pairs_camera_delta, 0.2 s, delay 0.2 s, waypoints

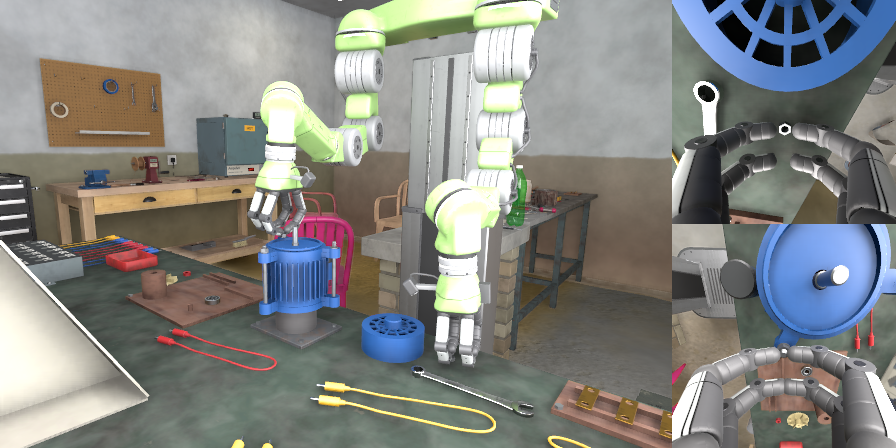R -121 19 892, -8 97 24, -62 14 -77, 6, tips 18 -11 131, 18 11 131, -18 5 129, -18 -5 129. L 207 225 720, 7 99 15, 43 -17 89, 15, tips 18 15 131, 18 -15 130, -18 -15 131, -18 15 131. Base. Camera 356, 1 -98 -18

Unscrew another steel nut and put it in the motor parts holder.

R: position x=-2 y=+3 z=-14 rotation rx=+0.5 ry=-50.5 rz=-9.5 grip=-6 thumb thumb_x=+0 thumb_y=+14 thumb_z=-10 index index_x=+0 index_y=-23 index_z=-16 middle middle_x=+0 middle_y=-16 middle_z=-12 ring ring_x=+0 ring_y=+18 ring_z=-12 | L: position x=+0 y=+0 z=+0 rotation rx=-0.2 ry=+0.5 rz=+0.3 grip=+1 thumb thumb_x=+0 thumb_y=+0 thumb_z=+0 index index_x=+0 index_y=+0 index_z=+0 middle middle_x=+0 middle_y=+0 middle_z=+0 ring ring_x=+0 ring_y=+0 ring_z=+0 | base forward=-1 left=+0 turn_left=+0.0
